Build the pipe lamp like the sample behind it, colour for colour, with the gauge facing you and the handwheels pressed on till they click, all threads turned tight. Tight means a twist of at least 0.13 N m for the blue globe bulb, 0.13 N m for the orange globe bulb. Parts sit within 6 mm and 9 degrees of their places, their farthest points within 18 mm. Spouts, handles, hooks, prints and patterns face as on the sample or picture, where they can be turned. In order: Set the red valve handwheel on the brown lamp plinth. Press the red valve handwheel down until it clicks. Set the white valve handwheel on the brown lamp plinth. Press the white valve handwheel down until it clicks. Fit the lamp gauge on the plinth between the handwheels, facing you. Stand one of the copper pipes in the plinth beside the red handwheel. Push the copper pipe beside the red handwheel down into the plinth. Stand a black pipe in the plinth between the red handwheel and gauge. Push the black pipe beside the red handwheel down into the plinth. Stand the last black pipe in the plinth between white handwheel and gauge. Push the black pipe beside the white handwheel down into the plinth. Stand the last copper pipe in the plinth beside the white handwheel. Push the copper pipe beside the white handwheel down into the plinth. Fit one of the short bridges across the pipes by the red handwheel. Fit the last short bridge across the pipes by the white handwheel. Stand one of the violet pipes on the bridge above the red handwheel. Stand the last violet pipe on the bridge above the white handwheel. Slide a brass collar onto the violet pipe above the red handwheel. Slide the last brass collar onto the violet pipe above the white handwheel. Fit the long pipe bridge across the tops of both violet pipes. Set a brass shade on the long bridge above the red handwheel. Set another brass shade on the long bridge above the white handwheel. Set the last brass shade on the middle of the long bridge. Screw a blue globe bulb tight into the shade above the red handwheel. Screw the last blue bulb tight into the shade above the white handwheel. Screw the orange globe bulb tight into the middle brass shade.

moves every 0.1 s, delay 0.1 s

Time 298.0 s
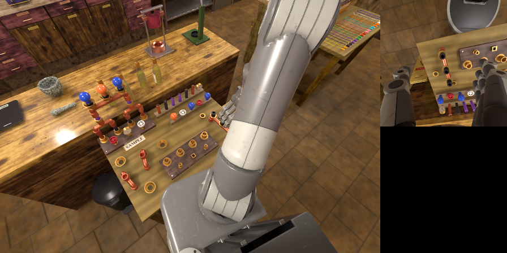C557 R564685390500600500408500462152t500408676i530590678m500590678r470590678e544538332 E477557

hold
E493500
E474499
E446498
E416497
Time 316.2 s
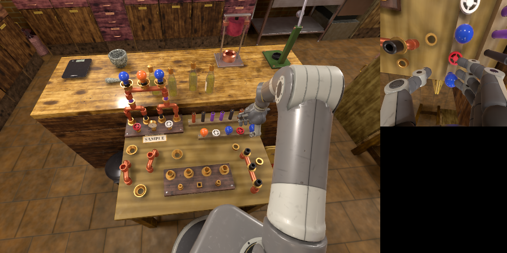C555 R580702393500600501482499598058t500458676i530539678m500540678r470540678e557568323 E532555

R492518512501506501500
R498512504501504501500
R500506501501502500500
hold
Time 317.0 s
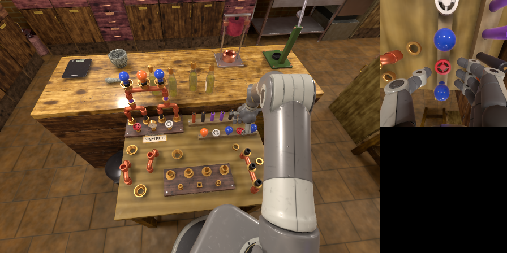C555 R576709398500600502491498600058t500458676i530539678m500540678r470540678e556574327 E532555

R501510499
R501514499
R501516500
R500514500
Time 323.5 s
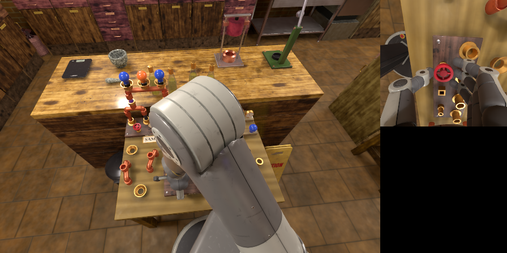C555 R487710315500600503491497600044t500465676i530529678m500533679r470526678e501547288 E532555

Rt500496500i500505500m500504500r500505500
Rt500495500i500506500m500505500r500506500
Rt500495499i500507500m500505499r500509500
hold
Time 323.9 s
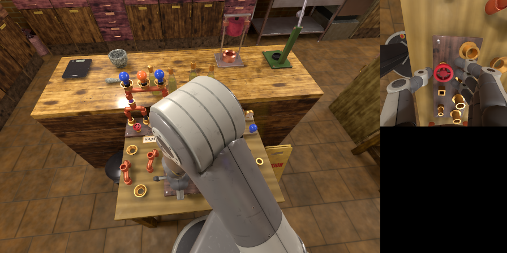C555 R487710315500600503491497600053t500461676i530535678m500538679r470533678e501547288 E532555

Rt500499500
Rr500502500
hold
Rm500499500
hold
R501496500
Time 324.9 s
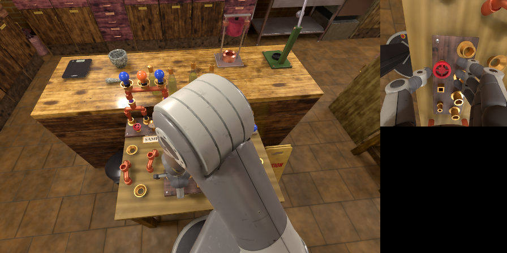C555 R487706317499600502491498600055t500460676i530538678m500538678r470538678e503544286 E532555

R498499524498500499500e498507507
R498506518e497509511
R499509508e496508510
R500510501e496507508
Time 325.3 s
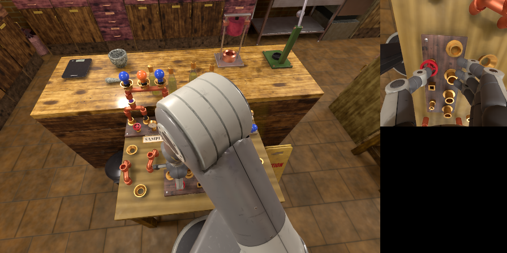C555 R487706325500600500491500600055t500460676i530538678m500538678r470538678e503547289 E532555

R500511500e496507507
R499513501t500499500e496509507
R499515501t500499501e495509506
R499515500e494508504
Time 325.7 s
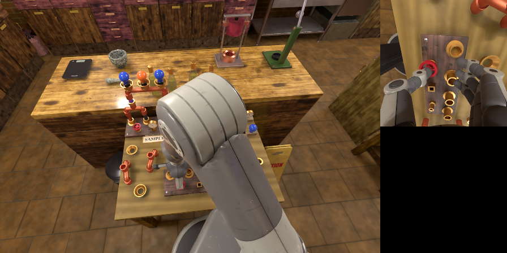C555 R486707326500600497491503600056t500459674i530538678m500538678r470538678e502548291 E532555

Re493507503
hold
Rt500499503
R500513500t500497503i500502500m500502500r500502500
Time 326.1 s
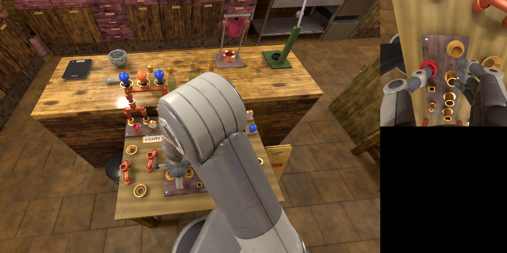C555 R486708326501600495490505599055t500460674i530538678m500538678r470538678e503549293 E532555

R500508500
R500502500t500497503
R503491503t500497503
R508480510
R518477523t500500499
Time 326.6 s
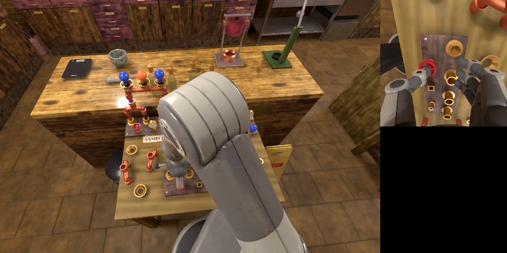C555 R487706326501600498491502600059t500457677i530540678m500540678r470539678e504546290 E532555

R528484535t500501498
R531490541
R531493542t500501499
R532494541501500500500e516505517
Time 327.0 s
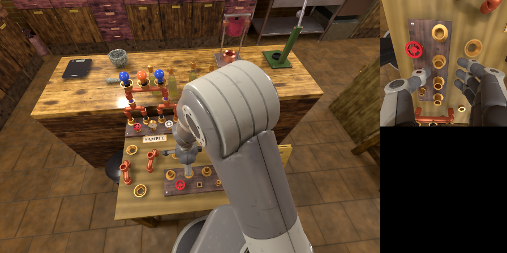C555 R498698340500600500491500600059t500457676i530540678m500540678r470539678e513543292 E532555

R532495541e515507517
R531495542e516508518
R531495542e516510519
R532496541e516511519
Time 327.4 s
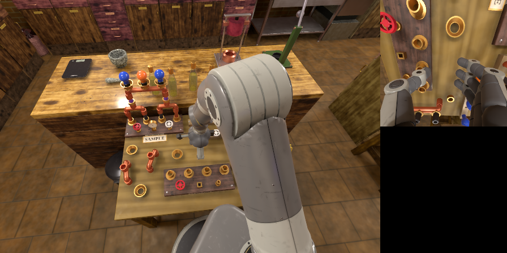C555 R514695361500600500490500600059t500458676i530540678m500540678r470540678e522548303 E532555

R532496542e516512519
R531499542e516515520
R531503541e516518522
R530510539e515523524
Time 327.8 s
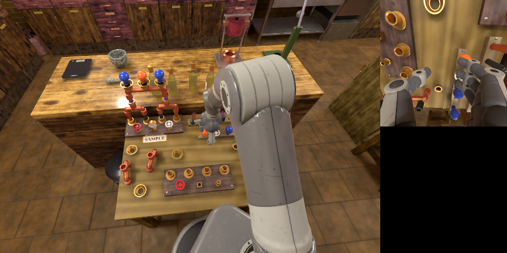C555 R526694377500600500490500600059t500458676i530540678m500540678r470540678e528552310 E532555

R528518536e514527524
R520526527502501500500e510528522
R512529517e506524517
R505523507e503517511
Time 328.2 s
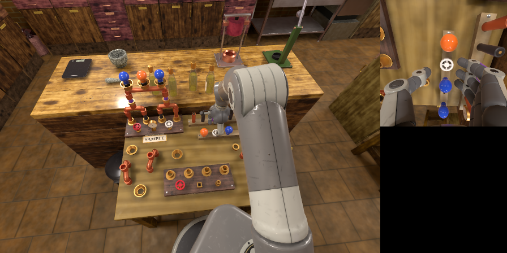C555 R538702392500600500491500600059t500458676i530540678m500540678r470540678e534564320 E532555

R502515502e500510506
R500506500
R499502499
hold
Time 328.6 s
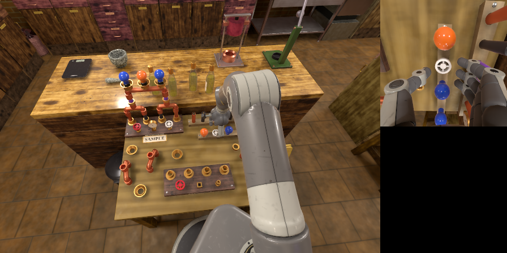C555 R540709395500600502491498600059t500458676i530540678m500540678r470540678e534570324 E532555

hold
R499504500
R499509499500499501500
R499514499
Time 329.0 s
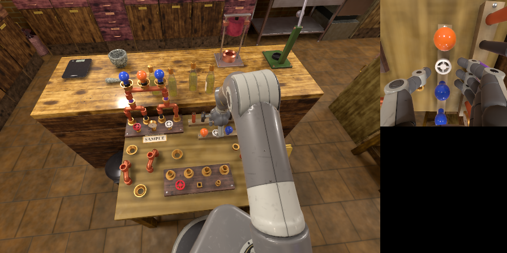C555 R539710395500600502491498600059t500458676i530540678m500540678r470540678e534570324 E532555

R499516500500500500500
R499514500
R500510500
R501505500
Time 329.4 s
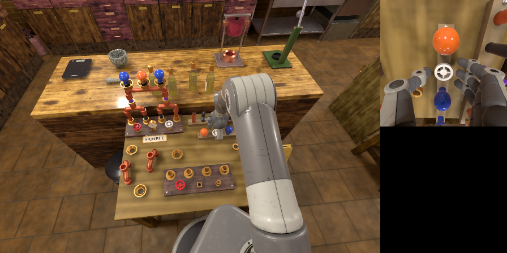C555 R539717394500600501491499600059t500458676i530540678m500540678r470540678e535575327 E532555

hold
hold
hold
Rt500505500i500492500m500492500r500496500
R500499500i500490500m500490500
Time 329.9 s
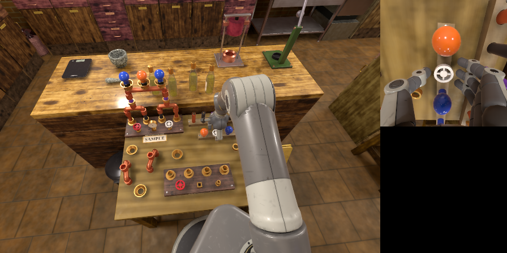C555 R539718394500600502491498600059t500458676i530540678m500540678r470540678e535575327 E532555

R501500500t500505500i500495500m500495500r500496500
R502501500t500505500i500496500m500496500r500496500
Rt500505500r500496500
R501499500t500505500r500496500
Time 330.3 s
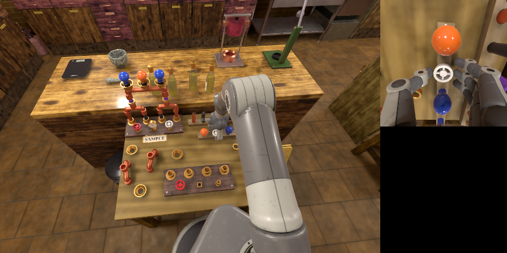C555 R539718394500600502491498600046t500463676i530532678m500533678r470535678e535575327 E532555

R500495500t500505499i500498500m500498500r500499500
R500489500t500515496i500493499m500491498r500494499
R500479498t500524491i500488497m500485496r500489497
R500471493t500519493i500491497m500486496r500491498
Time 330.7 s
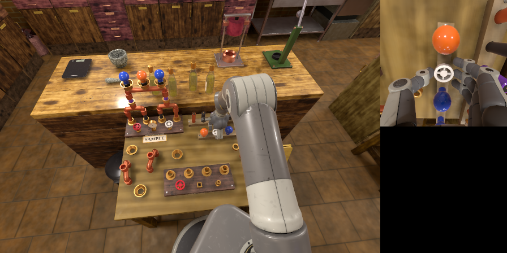C555 R539714394500600502491498600041t500469675i530527677m500533678r470530677e535572325 E532555

R499470478t500514496i500495499m500485497
R498475464t500505500i500501501m500485497r500501501
R497482455t500502501i500503502m500486498r500504502
R497489452t500500501i500504502m500488498r500505502
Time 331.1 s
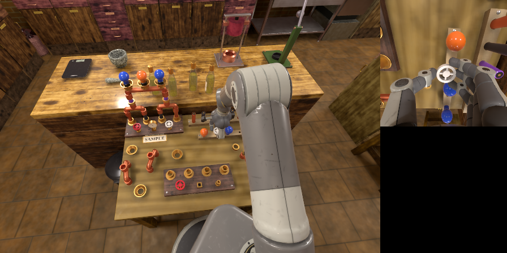C555 R539703385500600502491498600040t500473674i530520676m500537679r470523676e535561318 E532555

R498494451t500501500i500504501m500490498r500504501
R498496450t500501499i500504500m500492498r500503500
R498497450t500501499i500503500r500503500
R498497450t500501500
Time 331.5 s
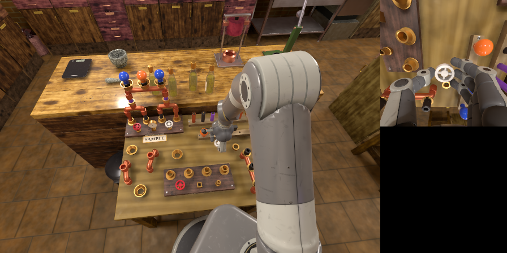C555 R538699361500600502491497600042t500468676i530525677m500533679r470528677e535546305 E532555

R497498450i500502501m500494499
R497499450
R498500451i500501500
R498501452
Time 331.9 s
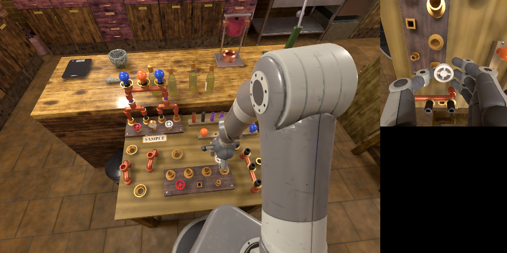C555 R536699338500600502491498600042t500466676i530527678m500532678r470530677e536538296 E532555

R498504458
R498506466
R499507479
R500508490
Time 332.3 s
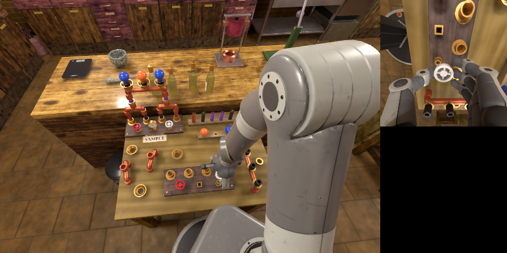C555 R535701321500600502491498600042t500466676i530527677m500532678r470530677e536537293 E532555

R500505496499500500500
R500501499499500500500
hold
hold
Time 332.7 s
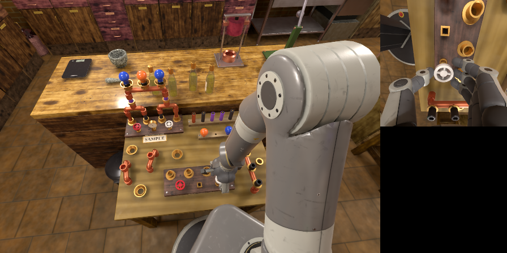C555 R535702319500600501491499600042t500466676i530527677m500532678r470530677e536537294 E532555

R500504500500497500500
R500508500501495500500
R500510500501495500500
R499509499500496500500
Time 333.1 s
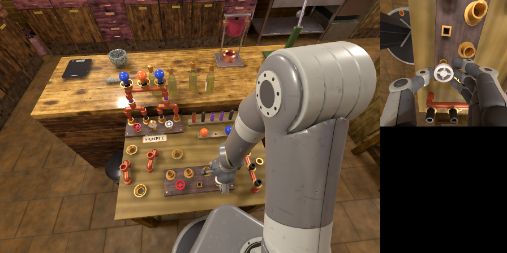C555 R535704320500600502487498599042t500466676i530527677m500532678r470530677e536539296 E532555

R499509500500498500500
R500509500
R501508500
R501508500
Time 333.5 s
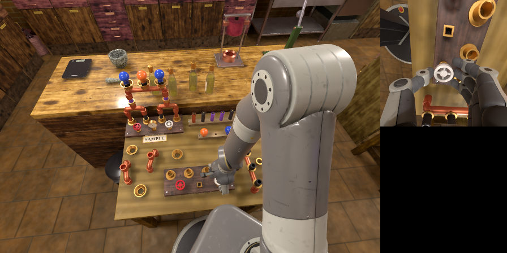C555 R535709319500600502483498599042t500466676i530527677m500532678r470530677e537542301 E532555

hold
R500501500
hold
Rt500502499
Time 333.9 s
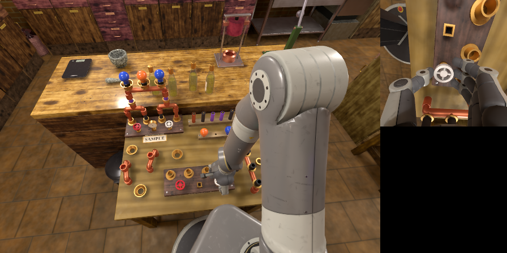C555 R535711319500600502483498599043t500466676i530527677m500532678r470530677e537544303 E532555

Rm500497499
Rt500501500m500499500
Rt500499500i500501500m500501500r500501500
Rt500498500i500503500m500502500r500503500
Rt500496500i500504500m500503500r500504500
Rt500495500i500505500m500504500r500505500
Rt500495500i500508500m500505500r500505500
hold
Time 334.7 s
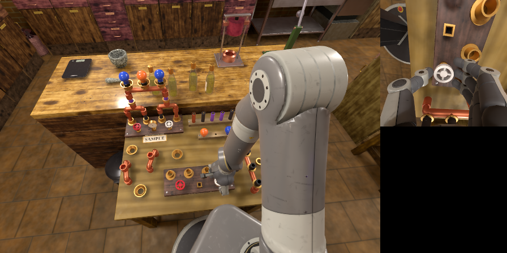C555 R535711319500600502483498599049t500463676i530531678m500535678r470534678e537544303 E532555

Rr500503501
hold
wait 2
Ri500501501
R500496500
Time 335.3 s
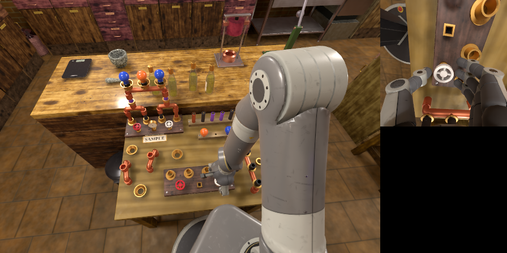C555 R535711319500600502483498599056t500459676i530538678m500539678r470539678e537544303 E532555

R500491501
R499486505
R498484511499500500500
R497490520
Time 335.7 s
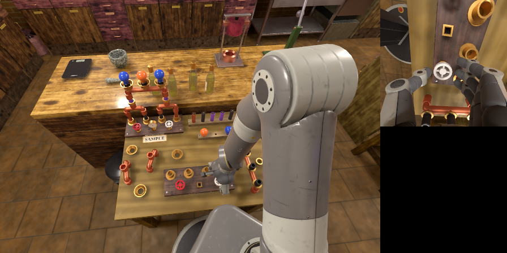C555 R535706321500600502483498599056t500459676i530539679m500539678r470538678e536540298 E532555

R496498525499500499500
R497505518
R498510508499500500500
R500511502
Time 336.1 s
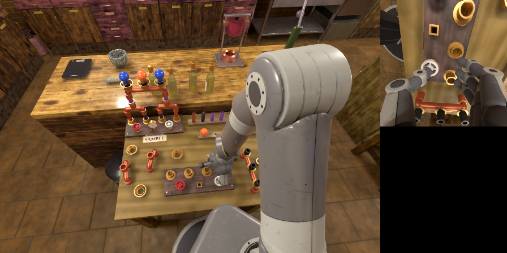C555 R534705329501600500483500599056t500459676i530539679m500539678r470538678e534542299 E532555

R500511500
R500514501
R500516501
hold
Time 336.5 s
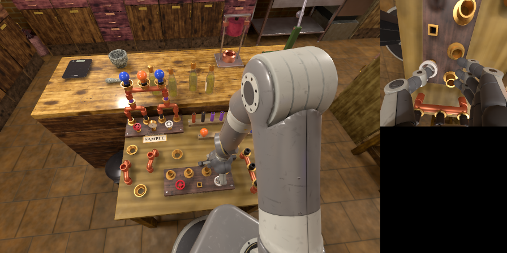C555 R533707330501600497483503599056t500459675i530539679m500539678r470538678e533544303 E532555

hold
hold
R501509500t500506502i500491500m500491500r500491500
R501502501t500510502i500487500m500487500r500487500
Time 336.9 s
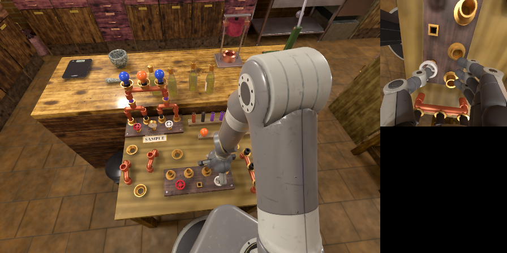C555 R533708330501600495483505598055t500460674i530538679m500538678r470538678e533544303 E532555

R504491505506500501500t500510501
R508480513506500501500t500511500e507485484
R516478525504501501500t500503499i500496499m500496499r500496499e510488488
R523483537t500511497i500493498m500493498r500493498
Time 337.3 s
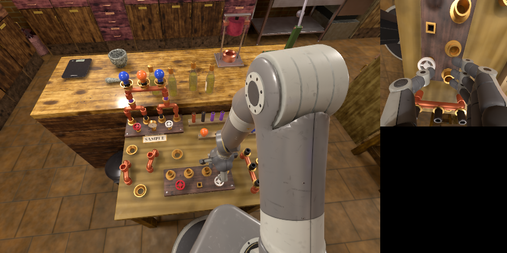C555 R536702334500600500483500599033t500469676i530526679m500526678r470526678e535540298 E532555

R528490544502501500500t500503499i500498499m500498499r500498499
R528493545t500509498i500497499m500497499r500497499
R527494543t500498502i500503501m500503501r500504501
R527495544501501500500i500503501m500503501
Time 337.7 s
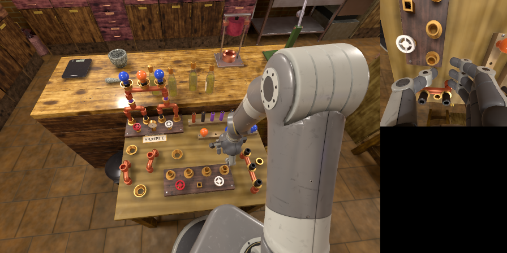C555 R546697350500600502485498599024t500475674i530522677m500522677r470522677e541542301 E532555

R528495545502501500500
R528495544
R528495544502501500500t500499500
R527496544m500501500
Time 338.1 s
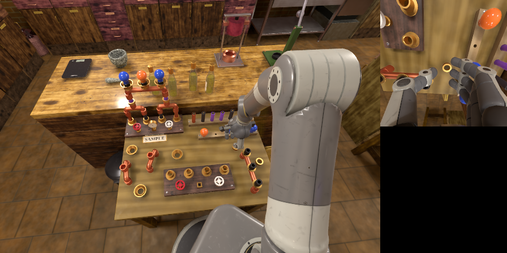C555 R561695373500600503486497599029t500473676i530525678m500525678r470526678e549550310 E532555

R527496544
R527495544502501500500e511521518
R528495544e511523517
R527495544502501500500e513526518
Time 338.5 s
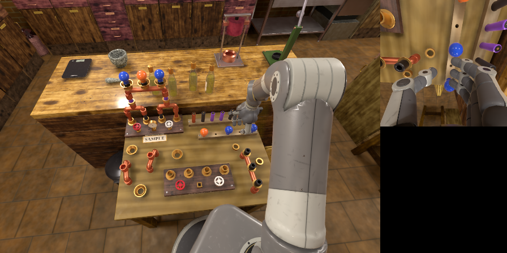C555 R571693390500600504487496599030t500472676i530525678m500526678r470526678e553557316 E532555

R528496544502501500500e515529518
R528498544e516533518
R527501543502501500500e516539519
R526504542e516544518
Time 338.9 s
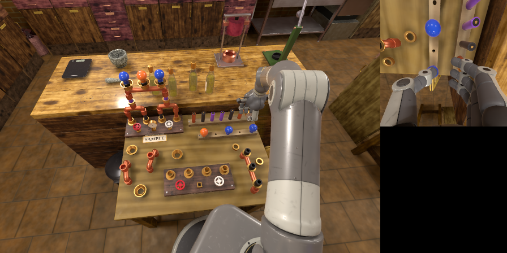C555 R584691410499600506488494599030t500472676i530525678m500526678r470526678e560571325 E532555

R522510536502501500500e515546516
R518515528503501500500
R511515517
R504512508
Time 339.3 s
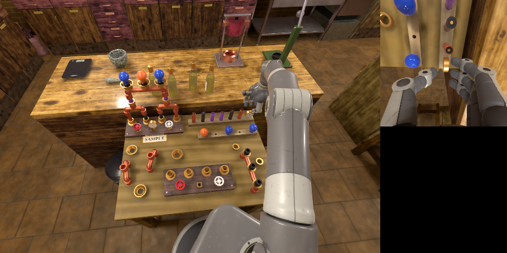C555 R594696425499600507490493599030t500472676i530525678m500526678r470526678e566592332 E532555

R501507503
R500502501
hold
hold
